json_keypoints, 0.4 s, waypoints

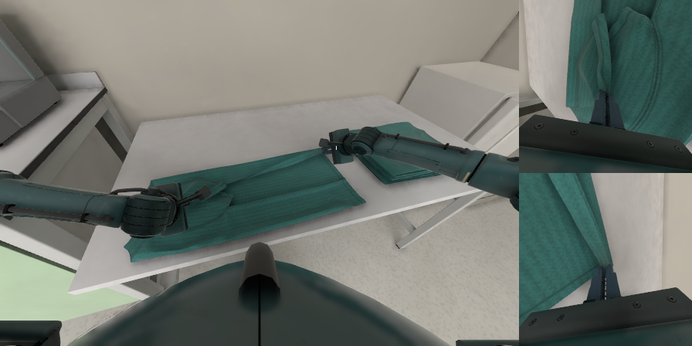R 649 -259 38, 69 16 -70, 68 17 71, 4. L 389 216 46, 60 14 -78, -76 -21 -62, 4. Base. Head 0 46. Camera 110 0 464, 70 0 -72, 0 -100 0
{"right": {"points": [565.5, -278.3, 122.0, 640.7, -260.9, 29.3, 657.1, -256.8, 46.5]}, "left": {"points": [316.3, 198.4, 139.7, 379.7, 213.2, 38.2, 397.7, 218.1, 52.8]}, "base": [0.0, 0.0, 0.000], "head": [0.000, 0.799]}

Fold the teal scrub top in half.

{"right": {"points": [565.4, -278.3, 122.0, 637.0, -261.8, 25.5, 660.9, -255.9, 50.6]}, "left": {"points": [316.3, 198.5, 139.7, 375.6, 212.2, 34.9, 401.9, 219.3, 56.4]}}
